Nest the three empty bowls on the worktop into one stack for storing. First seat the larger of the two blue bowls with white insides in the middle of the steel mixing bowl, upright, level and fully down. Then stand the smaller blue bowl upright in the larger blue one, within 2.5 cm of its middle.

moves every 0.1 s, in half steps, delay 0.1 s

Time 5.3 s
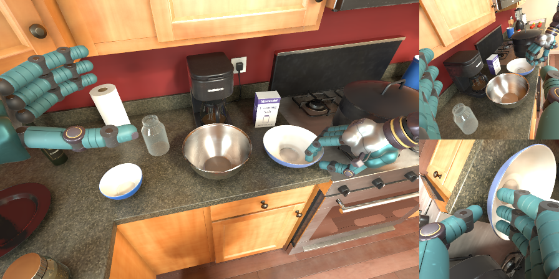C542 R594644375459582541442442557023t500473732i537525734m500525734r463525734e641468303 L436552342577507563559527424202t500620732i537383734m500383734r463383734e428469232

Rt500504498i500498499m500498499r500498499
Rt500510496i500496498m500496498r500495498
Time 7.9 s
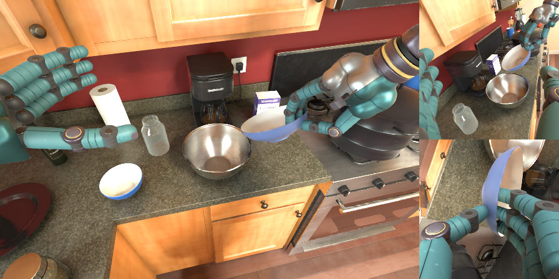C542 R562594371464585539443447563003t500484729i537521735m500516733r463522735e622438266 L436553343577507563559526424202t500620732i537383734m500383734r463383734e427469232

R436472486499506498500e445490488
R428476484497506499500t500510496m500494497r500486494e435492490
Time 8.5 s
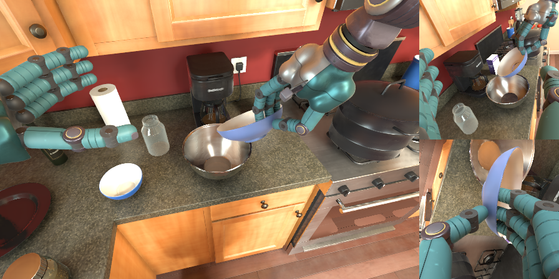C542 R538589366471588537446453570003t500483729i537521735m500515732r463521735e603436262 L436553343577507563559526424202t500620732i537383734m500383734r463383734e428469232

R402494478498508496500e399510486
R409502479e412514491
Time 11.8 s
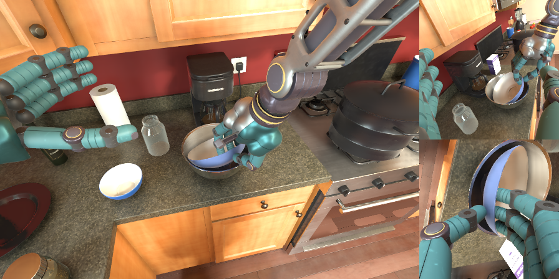C542 R512617362475590536449457574007t500480731i537520734m500515732r463522735e570448274 L436553343577507563559526424202t500620732i537383734m500383734r463383734e428468232

R521482467t500492500i500507499m500509500r500506499
R519494468t500483500i500513500m500514501r500512499
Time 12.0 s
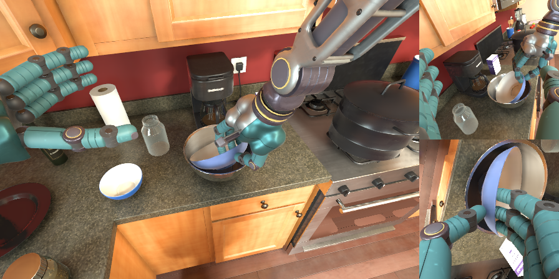C542 R514615359475590536449456574009t500478731i537522734m500516732r463523734e572446271 L436553343578507563559526424202t500620732i537383734m500383734r463383734e428468232

R515500479t500477500i500516500m500523502r500515499
R507500491t500486501i500512501m500515502r500513500
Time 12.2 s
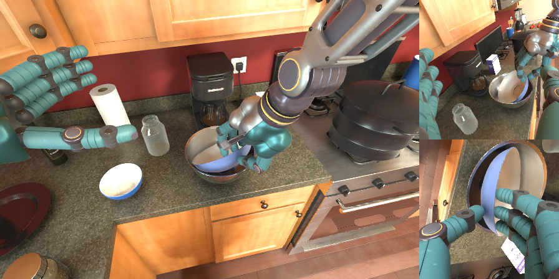C542 R516615356475590537449456574027t500470731i537529734m500525733r463530734e573445270 L436552342577507563559527424202t500620732i537383734m500383734r463383734e428469232

Rt500494501i500505501r500505501
Rr500500501
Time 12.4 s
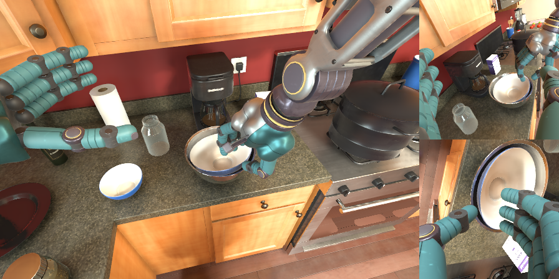C542 R516615355475590537449456574049t500459731i537537734m500536734r463538734e573445270 L436552342577507563559526424202t500620732i537383734m500383734r463383734e428469232

Rt500499500i500502500m500502500r500500501 L503496497
R504478498t500499500 L500506496496494502500
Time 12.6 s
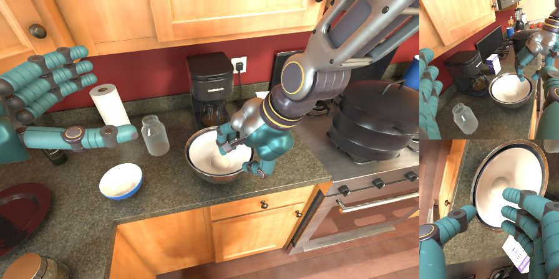C542 R516615356475590536449456574049t500459732i537537735m500537734r463538734e573445270 L436553343577507563559526424202t500620732i537383734m500383734r463383734e428469232

R506456500i500502500m500502500 L497520497490488502500t500498500i500502500m500502500r500502500
R516432506t500493500i500507500m500507500r500507500 L491534495484482502500t500495500i500505500m500505500r500505500
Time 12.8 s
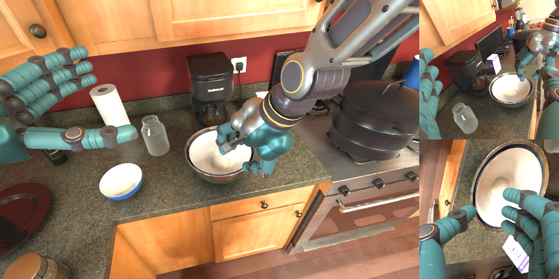C542 R516613356475590536449456574051t500459732i537539734m500538734r463538735e574443267 L436554343576509565561525425202t500620732i537383734m500383734r463383734e428467231

R528420514t500498500i500501500m500502500r500502500 L488544496479478502500t500493500i500507500m500507500r500507500
R546424528501500502500t500493500i500506500m500507500r500507500 L483552496477474503500t500490500i500510500m500510500r500510500
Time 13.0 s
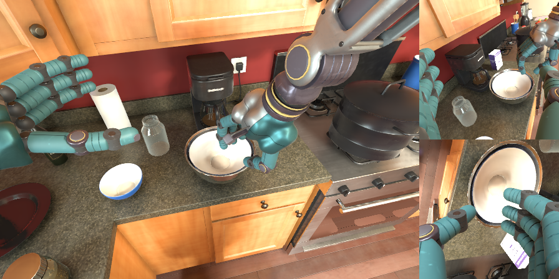C542 R518605357475590536449456574056t500456732i537542734m500541734r463541735e578440263 L434559343571513569566521428201t500616732i537387735m500387735r463387735e430466230

R564438540504502505500t500498500i500501500m500502500r500501500 L484554498476474504500t500497501i500501500m500501500r500501500
R576452548507502506500t500493500i500507500m500507500r500507500 L484554498474474504500t500502500i500500499m500500499r500500499
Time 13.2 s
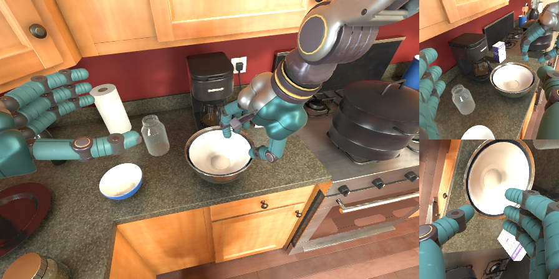C542 R523598360474589537449455574061t500454732i537543734m500543734r463543735e586438262 L432565343564519574573515433189t500610732i537393735m500393735r463393735e431464229

R582462551508500503500t500499500i500502500m500501500r500501500 L485554500474472504500t500499500i500504500m500504500r500504500
R583466550506500504500t500494500i500507500m500506500r500506500 L484554498474472506500t500492499i500505500m500505500r500505500
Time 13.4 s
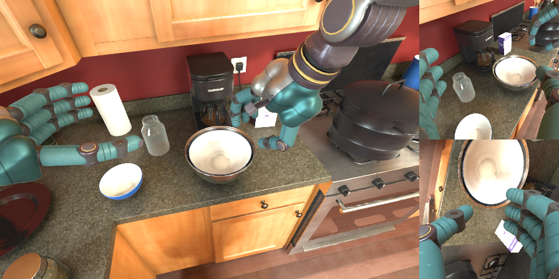C542 R529594364473588539451453573064t500453732i537544735m500545734r463545735e591437262 L430570343559525577577510438193t500612733i537391735m500391735r463391735e432463228

R582466551506502504500t500498500i500501500m500501500r500501500 L484554498474474506500t500496499i500505500m500505500r500505500
R582466552506502504500t500493500i500506500m500507500r500507500 L484552498474474504500t500497499i500504500m500504500r500504500
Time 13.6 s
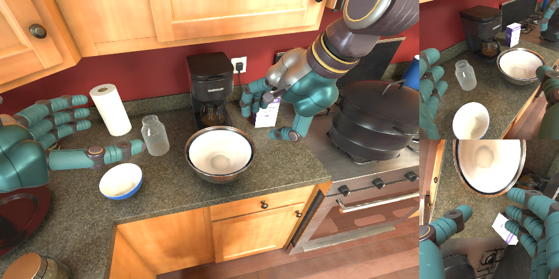C542 R539590371471587541451450571070t500450732i537548735m500548734r463548735e604437264 L427579343548534581585505447183t500607732i537396735m500396735r463396735e435459227

R582468551506500504500t500498500i500501500m500501500r500501500 L485552500474474504500t500499500
R579468549506500504500t500494500i500506500m500506500r500507500 L485552500474474506500t500497500
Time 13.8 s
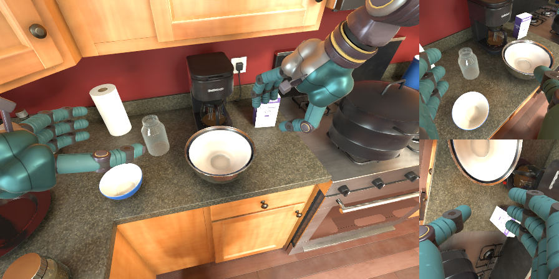C542 R548586377470585543452448570075t500447732i537550735m500550734r463550735e612437265 L425585343540542581589501455180t500607732i537398735m500398735r463398735e437458226

R576470547506502504500t500498500i500501500m500501500r500501500e551506507 L485552500474474506500t500498501i500501500m500501500r500501500
R561474537506502504500t500493500i500507500m500507500r500507500 L485552500474472504500t500492502i500505501m500505501r500505501
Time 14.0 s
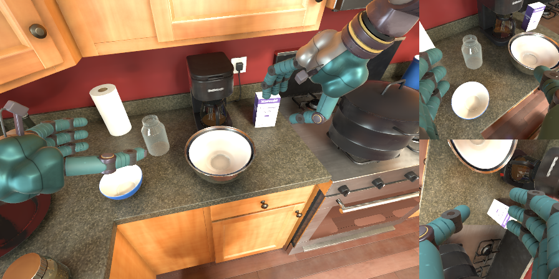C542 R554584381469584544452446569076t500446732i537551735m500551734r463551735e616438266 L423590343534548581592499462178t500606732i537399735m500399735r463399735e438457226

R543482525505502502500t500489500i500511500m500511500r500510500 L483554501474472504500t500501500i500501500m500501500r500501500
R525490513t500484500i500516500m500516500r500516500 L484554502474474504500t500499499i500499500m500499500r500499500
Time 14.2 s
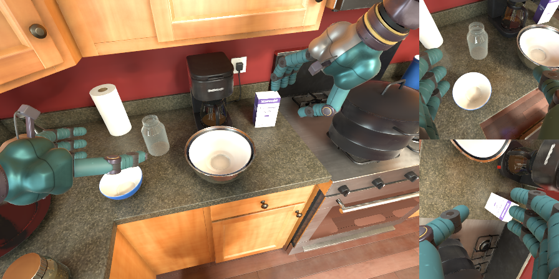C542 R562581387468583546454444569083t500443732i537555735m500555734r463555735e622438266 L421598344524557579596496474173t500602733i537401735m500401735r463401735e440456227

Rt500482500i500518500m500518500r500518500 L484552502474474504500
R502496499t500481500i500518500m500518500r500519500 L486546504474474504500
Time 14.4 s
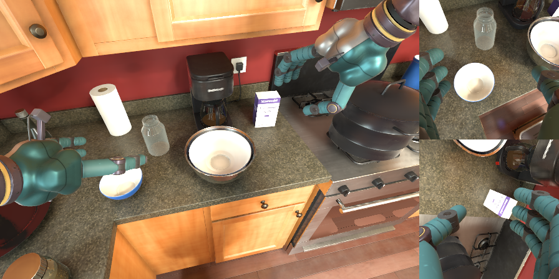C542 R564580388468582547454443568102t500434732i537565735m500565734r463564735e623438266 L418605344516564575598495483175t500603732i537400735m500400735r463400735e441456230

Rt500480500i500519500m500518500r500519499 L491540504476474506500
Rt500482500i500519500m500518500r500518500 L492538508476474506500
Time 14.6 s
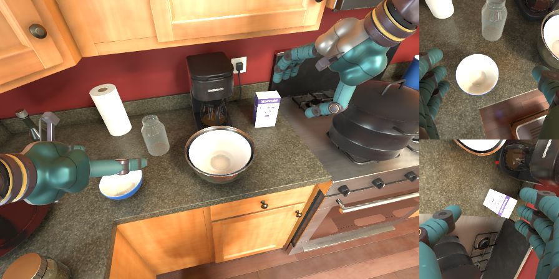C542 R563580388468582547454443568119t500426732i537573735m500573735r463573735e623438266 L417609344511570571599494491175t500603732i537400735m500400735r463400735e442456231

Rt500482500i500519500m500519500r500518500 L494540511476474506500
Rt500483500i500518500m500517500r500517500 L493548520476474506500
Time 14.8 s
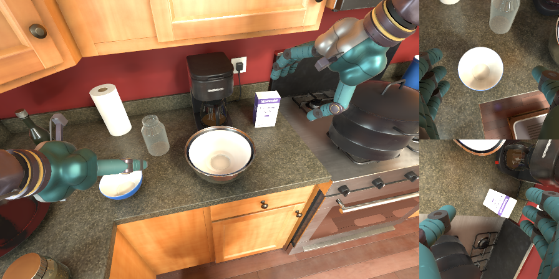C542 R563580388468582547454443568146t500412732i537588735m500587735r463587735e623438266 L415615345501577564600495504175t500603732i537399735m500399735r463399735e443456235

Rt500483500i500515500m500515500r500515500 L492558527478476505500
Rm500510500 L494550526482482503500
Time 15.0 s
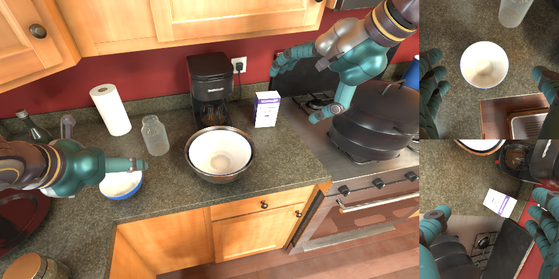C542 R564580388468582547454443568167t500403732i537599735m500598735r463598735e623438266 L413622347495582557599497514175t500603732i537399735m500399735r463399735e443459242

Rt500493500 L498532520486486504500e478532531
Rt500495500 L498508510493492503500e480522508
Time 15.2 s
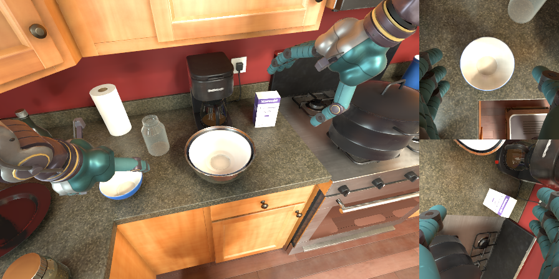C542 R563581388468582547454443568182t500395732i537605735m500605735r463605735e623438266 L413628349491586550598499520176t500603732i537399735m500399735r463399735e441462245

Rt500498500
hold
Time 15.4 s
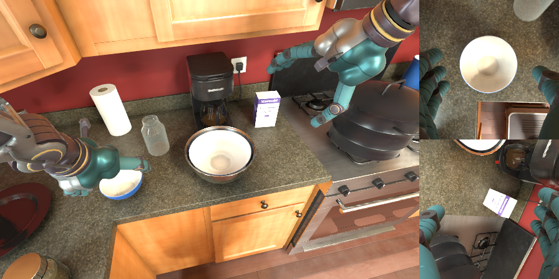C542 R563580388468582547454443568185t500393732i537605735m500606735r463605735e623438265 L412629350489587548597500523176t500603732i537399735m500399735r463399735e440463245

L503496501
hold
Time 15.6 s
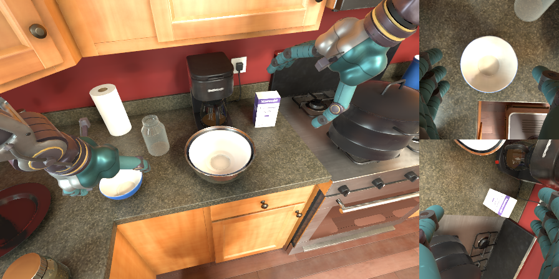C542 R564580388468582547454443568185t500392732i537605735m500606735r463605735e623438265 L412628350489587548597500522176t500603732i537399735m500399735r463399735e440463245

L500506504497500499500e475520497
L500512504495500498500e450536484
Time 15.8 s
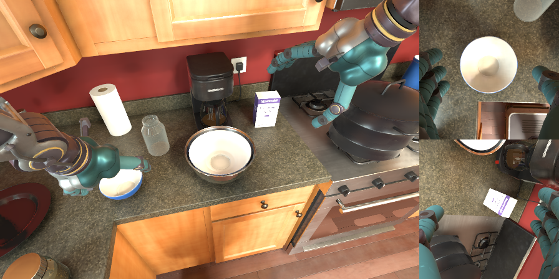C542 R564580388468582547454443568185t500392732i537605735m500606735r463605735e623438266 L412629350489587548598500522176t500603732i537399735m500399735r463399735e440463245

L502518504492500497500e443544483
L500518506492500497500t500499500e453544491
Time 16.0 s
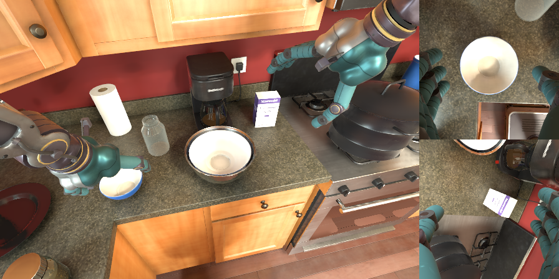C542 R563580388468582547454443568185t500392732i537605735m500606735r463605735e623438266 L412631351489588545597500522176t500603732i537399735m500399735r463399735e433468243

L503522512495500498500t500498501e463542505
L502532514497500497500t500495501i500502500m500502500r500502500e472542520
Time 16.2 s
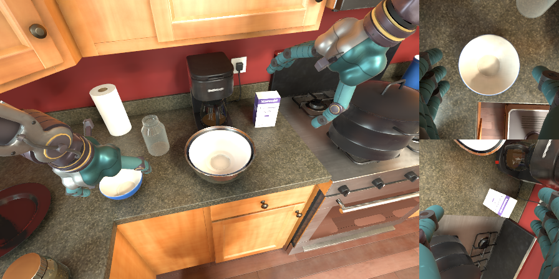C542 R563580388468582547454443568185t500392732i537605735m500606735r463605735e623438265 L412633352490590543597500522175t500603732i537399735m500399735r463399735e429472243

R504496498 L498536516t500495500i500504500m500504500r500504500e483538531
L497534514500500500500i500505500m500505500r500505500e490532532
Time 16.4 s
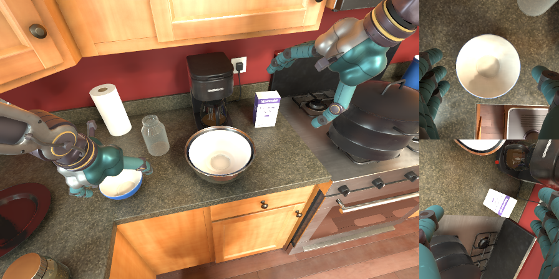C542 R563580388468582547454443568185t500392732i537605735m500606735r463605735e623438265 L412637354491591541597499522172t500601732i537400735m500400735r463400735e427476245

L499524509t500492500i500509500m500509500r500509500
L500510504t500492500i500511500m500511500r500511500
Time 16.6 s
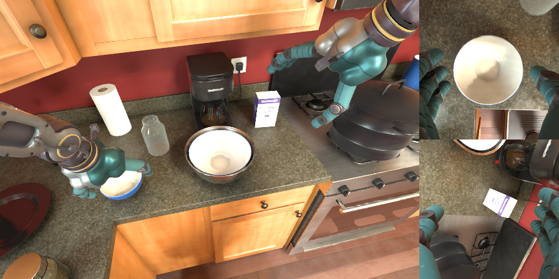C542 R563580388468582547454443568185t500392732i537605735m500606735r463605735e623438265 L411641355491591541597499522167t500598732i537403735m500403735r463403735e426478247

L503500501t500493500i500511500m500511500r500511500
Lt500494500i500512500m500512500r500512500
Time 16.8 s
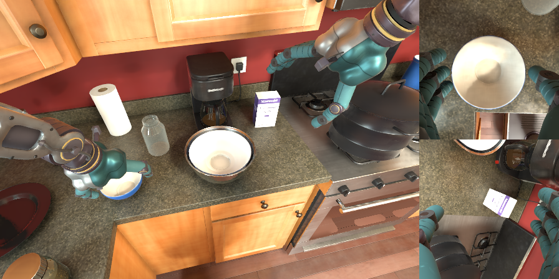C542 R563580388468582547454443568185t500392732i537605735m500606735r463605735e623438265 L411643356491591541597499522154t500593732i537411735m500411735r463411735e426479249

Lt500494500i500512500m500512500r500512500
Lt500494500i500512500m500499500r500512500
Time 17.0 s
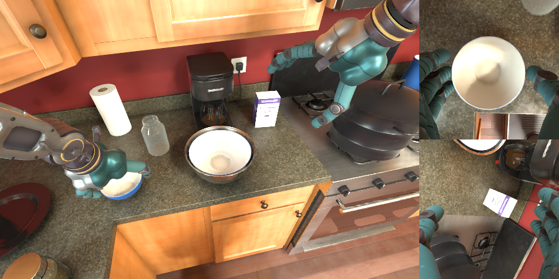C542 R564580388468582547454443568185t500392732i537605735m500606735r463605735e623438265 L411643356491591541597500523146t500590732i537417735m500416735r463417735e427479249

Lt500503500i500499500m500501500r500499500
Lt500495501i500501500m500505500r500501500
